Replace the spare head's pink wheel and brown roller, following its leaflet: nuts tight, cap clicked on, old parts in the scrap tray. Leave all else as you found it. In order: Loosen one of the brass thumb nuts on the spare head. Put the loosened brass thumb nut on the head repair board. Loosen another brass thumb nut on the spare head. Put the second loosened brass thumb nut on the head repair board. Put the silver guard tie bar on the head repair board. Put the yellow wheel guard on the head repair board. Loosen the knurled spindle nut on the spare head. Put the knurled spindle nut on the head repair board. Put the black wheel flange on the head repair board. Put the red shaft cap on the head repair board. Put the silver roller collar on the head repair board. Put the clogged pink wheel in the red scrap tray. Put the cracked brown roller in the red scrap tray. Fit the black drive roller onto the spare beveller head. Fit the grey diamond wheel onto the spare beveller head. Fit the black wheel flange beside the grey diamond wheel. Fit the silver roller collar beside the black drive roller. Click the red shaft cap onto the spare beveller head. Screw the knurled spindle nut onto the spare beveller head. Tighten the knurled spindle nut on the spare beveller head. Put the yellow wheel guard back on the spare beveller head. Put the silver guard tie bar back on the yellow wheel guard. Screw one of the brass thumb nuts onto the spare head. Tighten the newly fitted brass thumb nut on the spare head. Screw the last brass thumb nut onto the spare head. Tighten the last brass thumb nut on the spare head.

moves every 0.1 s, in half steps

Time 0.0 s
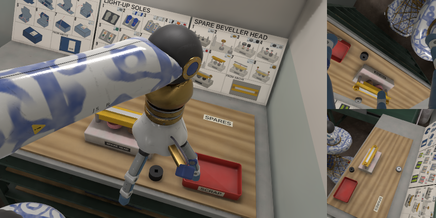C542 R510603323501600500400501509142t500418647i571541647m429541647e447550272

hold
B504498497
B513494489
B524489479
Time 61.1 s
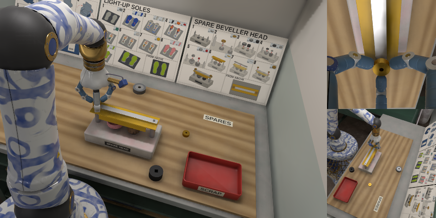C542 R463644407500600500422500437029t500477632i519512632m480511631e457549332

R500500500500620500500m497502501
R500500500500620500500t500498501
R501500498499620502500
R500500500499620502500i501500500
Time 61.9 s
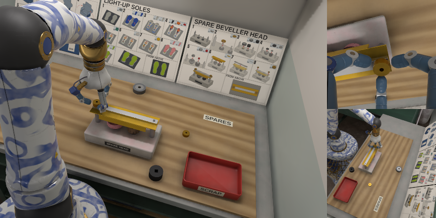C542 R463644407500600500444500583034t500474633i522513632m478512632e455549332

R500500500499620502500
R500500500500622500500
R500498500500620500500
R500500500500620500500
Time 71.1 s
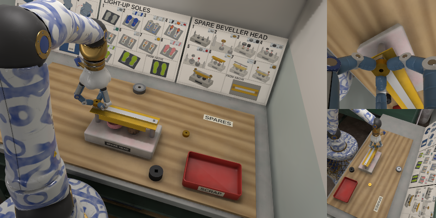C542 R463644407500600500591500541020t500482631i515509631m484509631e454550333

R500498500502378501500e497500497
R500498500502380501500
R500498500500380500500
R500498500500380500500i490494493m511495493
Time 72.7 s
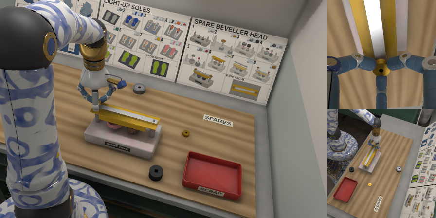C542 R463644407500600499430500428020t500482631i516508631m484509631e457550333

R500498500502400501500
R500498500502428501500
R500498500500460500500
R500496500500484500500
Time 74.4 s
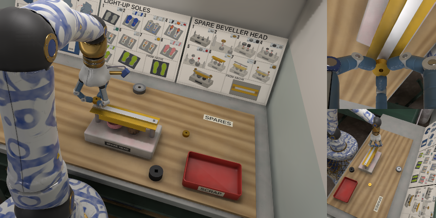C542 R462642408500600500469500405020t500482631i516509631m484509631e457549331

R460496510500530500500
R448510511500550500500
R439526513500572500500i493496496m508496495
R437536512500588500500t500506497i491495495m509495494e474508527
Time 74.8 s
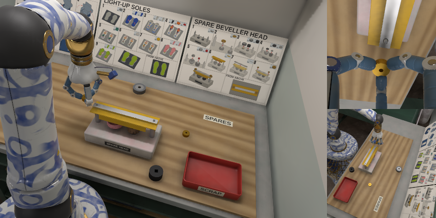C542 R452644410500600500439500421020t500482631i516509631m484509631e455550334

R441546513500598500500t500507496i490494494m510494493
R444554513500602500500i489494493m511494492
R454562511500604500500i490494493
R459566507502602501500
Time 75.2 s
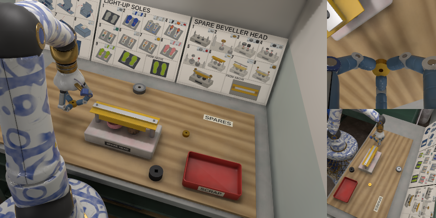C542 R440655412501600499402501482020t500482631i516508631m484509631e448553342

R468568507502594501500i490495494m510494493
R478568505502582501500
R487562502500554500500
R494552500500530500500
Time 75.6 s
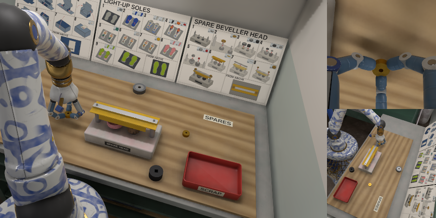C542 R435668413500600500407501536020t500482631i516509631m484509631e442557349

R498538499e483512520
R500528500
R500514500502500501500t500505497i492496495m508496494
Rt500504498i494497497m507497496
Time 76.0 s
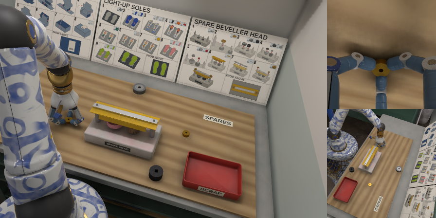C542 R435676413500600500410500543020t500482631i516509631m484509631e440559353

Ri493496496m508496495
hold
Rt500503498i494497497m506497496
Rt500501499i498499499m502499499
Rt500499500i500501500m499500500
Rt500499500i501501500m499501500
Rt500498500i502501500m498501500
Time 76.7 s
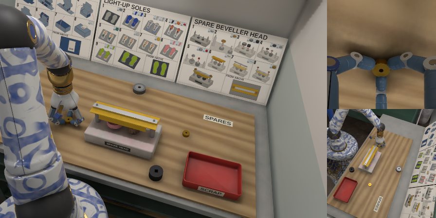C542 R435676413500600500410500543023t500480631i517510632m483510631e440559353

Rt500497500i502501500m498501500
Rt500496500i504502500m496502500
Rm497502500
Rt500497501m498502501
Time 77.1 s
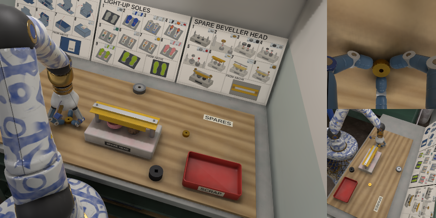C542 R435676413500600500410500543032t500476632i521512632m479512631e440559353

Ri502501501m499501501
R500498500m499501501
R500486500
R500472500t500498500i502502500m498501500
R501458498500502500500t500496500i503502500m496502500
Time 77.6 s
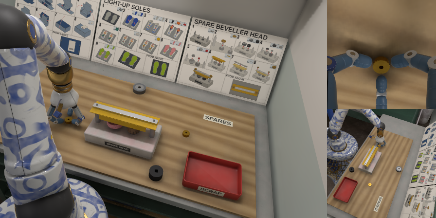C542 R435674413500600500410500543034t500475632i522512633m479512632e441558351

R504446498500508500500i503502500
R513430498500524500500
R522418495500540500500
R541414493497556500500
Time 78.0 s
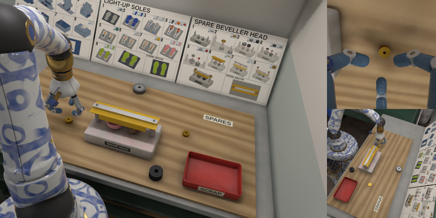C542 R437661413500600501416500554042t500471632i525514633m475514632e444553343

R560416488497566500500
R577430484498572499500
R589444482498574499500
R598462481500574500500
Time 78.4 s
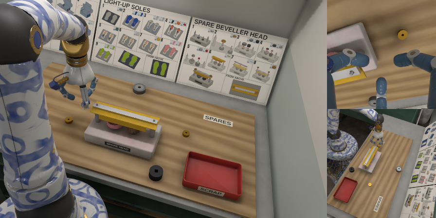C542 R450645410500600500450500587042t500471632i525514633m475514632e451550334

R604474481500572500500
R605486479498570499500
R599496480498566499500
R588504481498550499500
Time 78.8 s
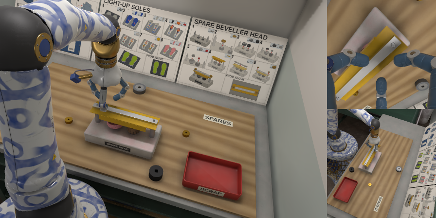C542 R472640406500600500501500600042t500471632i525514633m475514632e456549331

R574506485498532499500
R556506490498518499500
R539506494
R520504496
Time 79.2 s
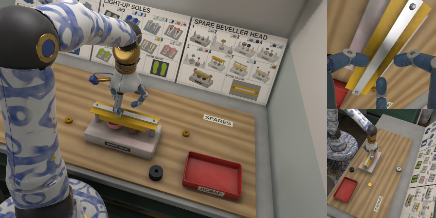C542 R486641404499600500522501597042t500471632i525514633m475514632e457550333

hold
hold
hold
R500510500
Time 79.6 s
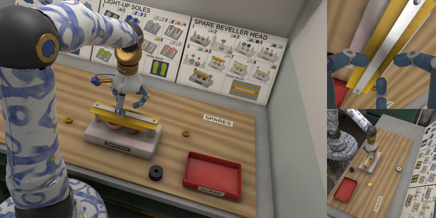C542 R487642403500600500522500598042t500471632i525514633m475514632e457550333

R500520500501500498500
R502524501
R500522500
R500520500
